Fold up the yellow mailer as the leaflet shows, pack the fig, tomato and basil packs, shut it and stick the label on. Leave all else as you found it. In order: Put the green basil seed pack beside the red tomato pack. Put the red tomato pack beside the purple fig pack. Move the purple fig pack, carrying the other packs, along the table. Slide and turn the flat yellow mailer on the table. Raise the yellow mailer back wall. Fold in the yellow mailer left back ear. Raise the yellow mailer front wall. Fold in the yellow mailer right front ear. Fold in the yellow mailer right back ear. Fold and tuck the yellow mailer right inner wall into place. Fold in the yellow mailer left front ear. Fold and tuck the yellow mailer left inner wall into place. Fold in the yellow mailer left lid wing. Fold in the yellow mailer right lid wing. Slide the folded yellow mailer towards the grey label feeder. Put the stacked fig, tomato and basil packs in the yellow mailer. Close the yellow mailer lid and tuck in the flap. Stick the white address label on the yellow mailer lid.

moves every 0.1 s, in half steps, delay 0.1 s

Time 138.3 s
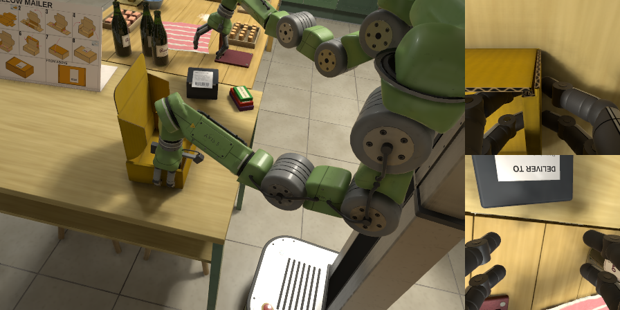C545 R487656559463593494407463500078t518453647i518547647m482546647r482453647e558605502 L467682406488599501484499401003t518503646i518484646m482485646r482505644e541631367

hold
hold
R496534492 Lt500491495i500513495m500512495r500490495
R490570490500498500500 Lt500499500i500501500m500501500r500499500
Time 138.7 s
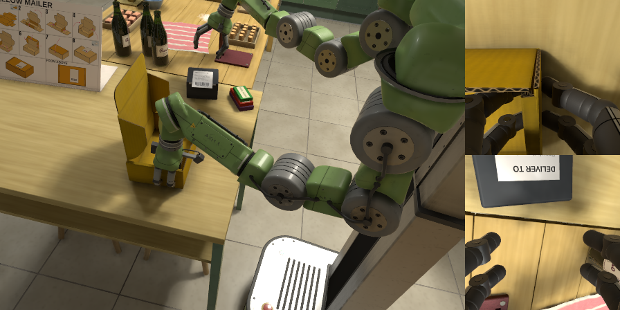C545 R487655559463593494407462500078t518453647i518547647m482546647r482453647e558605501 L467681406488599501484500401003t518503646i518484646m482485646r482505644e541631367

R491582488 Lt500501500i500499500m500499500r500501500
R493570490 Lt500501500i500499500m500499500r500501500
R498560486 Lt500502499i500499499m500499499r500502499
R502546481 L502494497t500502500i500498500m500498500r500502500
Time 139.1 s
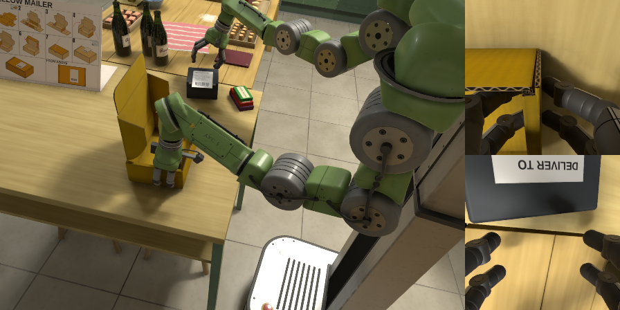C545 R485672557463593494407463499078t518453647i518547647m482546647r482453647e557611501 L467681406488599501484499401008t518505646i518482646m482483646r482507645e541631367

R506526475502502501500 L502468497t500512500i500492500m500492500r500510501
R509506472500504500500 L501440498t500518501i500487501m500486501r500516502
R513496470500508500500 L500426497t500521500i500483500m500482500r500520501
R515498466500510500500 L499430492504500498500t500519500i500481500m500481500r500520501
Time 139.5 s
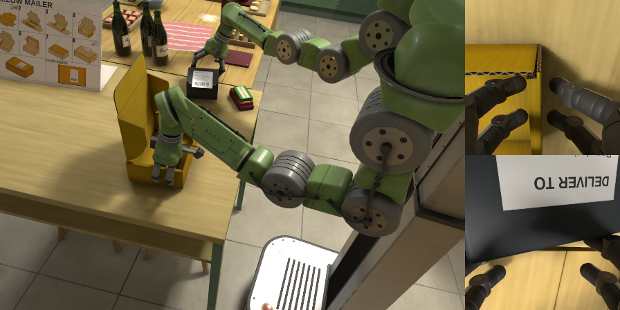C545 R485678553462593495407462500077t518453647i518547647m482546647r482453647e559617497 L467675406488599502484500401027t518517647i518474646m482475646r482516646e541628368

R516498462498510499500 L492450477518500493500t500518500i500481500m500481500r500520500
R517498458498510499500 L486474462530500487500t500517500i500481500m500482500r500519500
R515498454498508499500t502498499 L482494454535500486500t500517500i500482500m500482500r500519500
R515496456498506499500 L479506454538500486500i500489500m500489500
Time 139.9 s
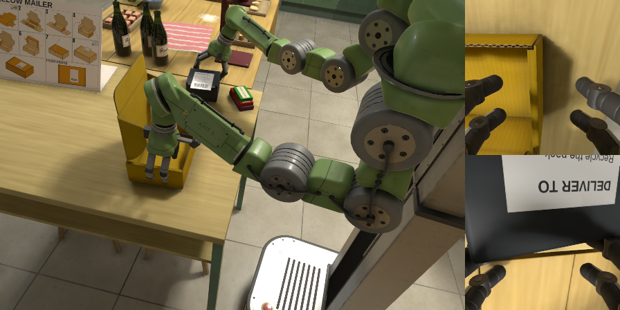C545 R489678550462592498408462508077t517454647i518548647m482546647r482453647e563622491 L466664404493599513484511402074t518542647i518451647m482452647r482540647e539623365

R514484481500504497500t502498499 L478512456538502486500i500496500m500496500
R515470504500498493500i500499500 L477512460535502486500i500502500m500502500
R523440510500496487500t501498500 L476514479531500488500i500504500m500504500
R536422502497496480500t500500501 L476514499524500491500i500504500m500504500
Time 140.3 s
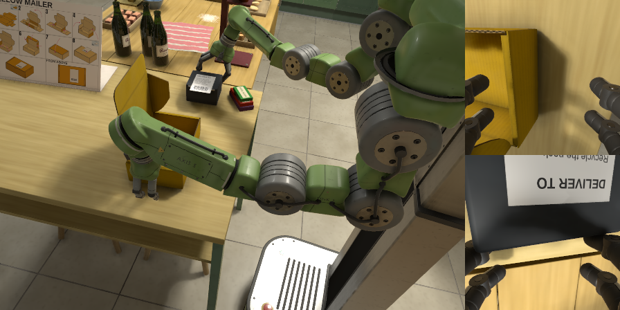C545 R492675546464593499407464511078t519452646i518547647m482546647r482453647e565623488 L461666395503592539486539409095t518553647i518442647m482443647r482553647e534623357

R549436482500488477500t499501501 L485508506512500497500i500504500m500503500
R559460462502478477500 L495502504
R564486445503472480500
R562500437504468481500
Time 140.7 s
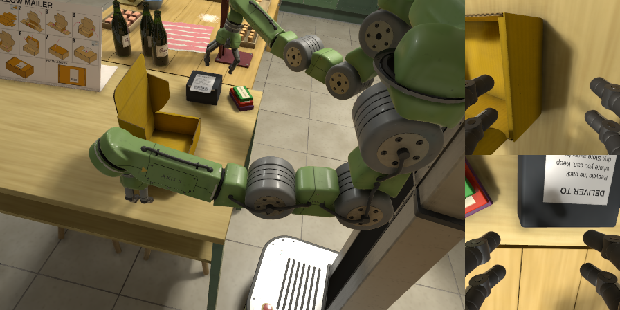C545 R501663543478598498402478503078t519453647i518547647m482546647r482453647e565616487 L457668396507587550488550414090t518553647i518446647m482446647r482553647e529623356

R562506434506466482500
R560508433506466482500e530522450
R559510434504466481500e529522452
R556510439503470482500
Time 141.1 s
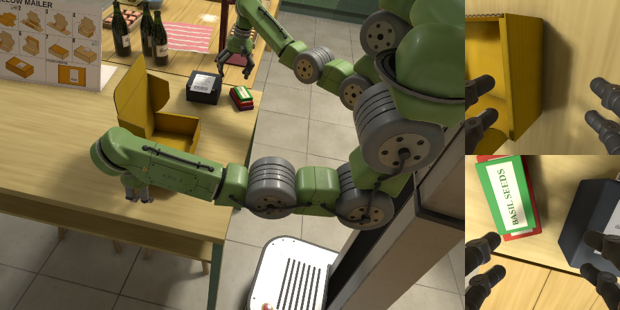C545 R515664530491600499403491479077t519453647i518547647m482546647r482453647e572621476 L457668396506587549488550414090t518553647i518447647m482447647r482553647e529623356

R536506462501482488500
R515502486499492494500
hold
hold
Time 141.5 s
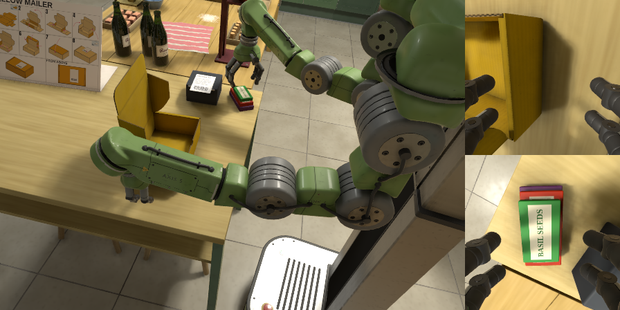C545 R523665521499600501406500465077t519453647i518547647m482546647r482453647e577623469 L457668396506587549488550414090t518553647i518447647m482447647r482553647e529623356

hold
hold
R502498497 L504498498
R501500496 L502496497
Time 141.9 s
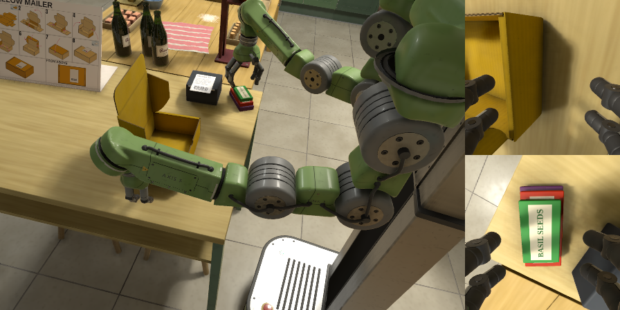C545 R523665522500600500407500464077t519453647i518547647m482546647r482453647e576623469 L457668396506587549488550414090t518553647i518447647m482447647r482553647e529623356

hold
L501498498
hold
hold
R502524494
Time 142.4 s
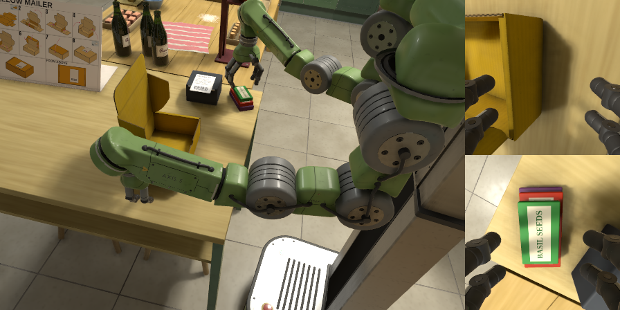C545 R523665521500600500407500465077t519453647i518547647m482546647r482453647e576623469 L457668396506587549488550414090t518553647i518447647m482447647r482553647e530623356

R503550490
R504554491
R504544495
R502540497
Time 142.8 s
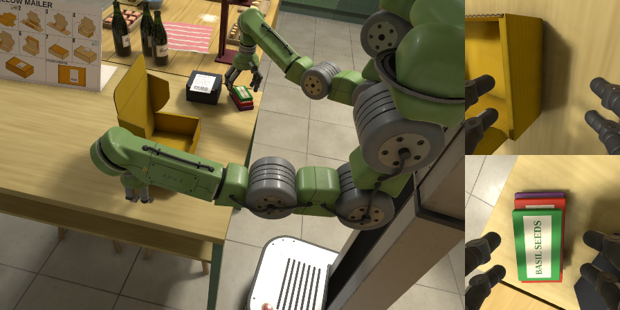C545 R523674520500600500407500464077t519453647i518547647m482546647r482453647e577628468 L457668396506587549488550414090t518553647i518447647m482447647r482553647e530623356

R501536498t500502500i500497500m500497500r500502500
R501534498t500504500i500495500m500495500r500504500
R501532498t500504500i500495500m500495500r500504500
R503520500t500504500i500495500m500495500r500505500
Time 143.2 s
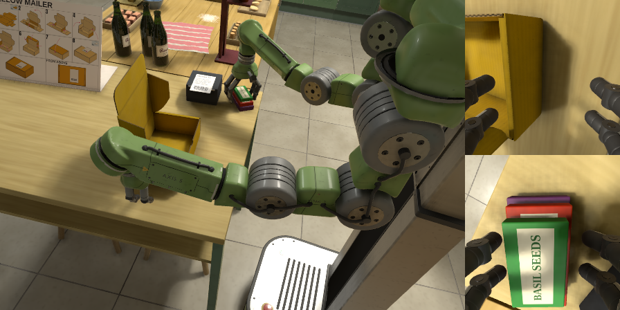C545 R523682520500600500407500464073t519455647i518544647m482544647r482455647e578632467 L457668396506587549488550414090t518553647i518447647m482447647r482553647e530623356

Rt500504500i500495500m500495500r500505500
Rt500504500i500495500m500495500r500505500
R501498498t500505500i500495500m500495500r500505500
Rt500505500i500495500m500495500r500505500
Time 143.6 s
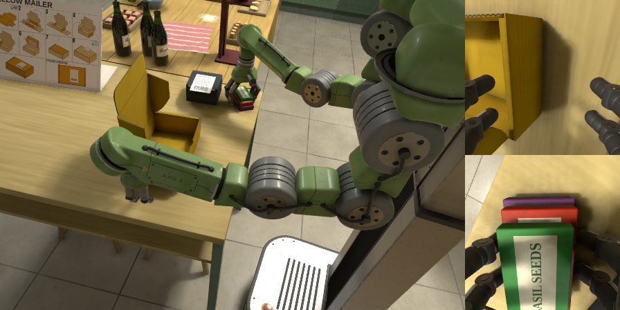C545 R523685520500600500407500464062t519460647i518538647m482538647r482460647e578633467 L457668396506587549488550414090t518553647i518447647m482447647r482553647e530623356

Rt500505500i500495500m500495500r500501500
Rt500501500i500495500m500495500r500499500
Rt500503499i500495499m500495499r500506499
Rt500508498i500489498m500490498r500514498
Rt500514497i500484496m500484496r500520496
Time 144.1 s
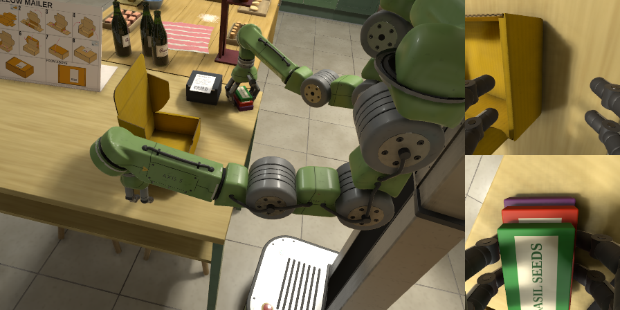C545 R523685520500600500407500464054t519463647i518534647m482534647r482463647e578633467 L457668396506587549488550414090t518553647i518447647m482447647r482553647e530623356

Ri500484496m500484496
Ri500483496
hold
R501494498
R501470498
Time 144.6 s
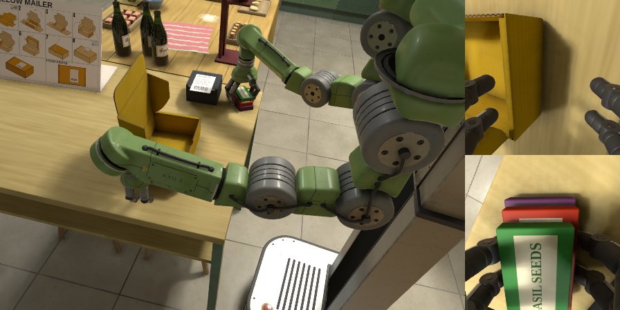C545 R523685520500600500407500465052t519465646i518533646m482533646r482465647e579633467 L457668396506587549488550414090t518553647i518447647m482447647r482553647e530623356

R501444498
R501428498
R500426497500502500500
R486430485500506500500
